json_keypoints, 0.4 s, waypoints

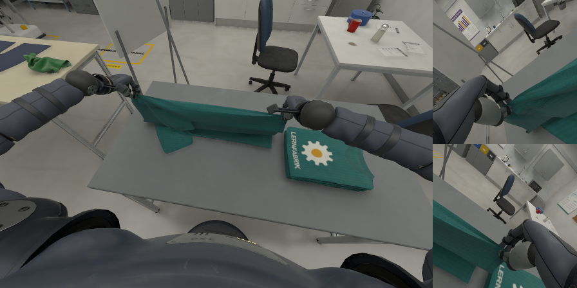R 568 -186 1028, 23 -1 -97, 97 -4 23, 1, tips 16 42 123, 20 59 126, 4 57 125, -12 51 122, -27 53 109. L 603 437 1023, 23 -1 -97, -97 5 -23, 1, tips 18 -42 123, 24 -58 126, 5 -58 126, -13 -51 122, -27 -52 109. Base. Head 8 57. Camera 119 10 1480, 53 8 -84, 15 -99 0
{"right": {"points": [539.7, -185.2, 1144.3, 557.5, -186.0, 1025.2, 577.7, -186.9, 1030.1], "thumb": [15.8, 42.5, 122.8], "index": [20.2, 59.4, 126.0], "middle": [3.9, 57.2, 125.4], "ring": [-12.4, 51.3, 122.2], "little": [-27.5, 53.1, 109.1]}, "left": {"points": [574.6, 437.5, 1139.4, 592.5, 437.0, 1020.3, 612.7, 436.0, 1025.1], "thumb": [17.5, -42.1, 123.3], "index": [23.7, -57.6, 125.7], "middle": [4.6, -58.1, 126.4], "ring": [-12.8, -50.7, 122.1], "little": [-27.2, -52.4, 109.4]}, "base": [0.0, 0.0, 0.000], "head": [0.148, 1.001]}

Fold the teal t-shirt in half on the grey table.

{"right": {"points": [509.7, -185.6, 1120.0, 532.8, -186.8, 1001.8, 552.0, -187.8, 1007.3], "thumb": [19.2, 69.2, 108.9], "index": [19.7, 39.2, 117.6], "middle": [4.1, 48.1, 121.0], "ring": [-12.4, 51.7, 122.0], "little": [-27.4, 53.1, 109.1]}, "left": {"points": [545.0, 438.7, 1115.4, 568.5, 437.5, 997.3, 587.7, 436.6, 1002.8], "thumb": [18.9, -70.2, 108.3], "index": [20.1, -38.9, 117.7], "middle": [4.8, -46.7, 121.2], "ring": [-12.8, -50.5, 122.1], "little": [-27.1, -52.4, 109.4]}}
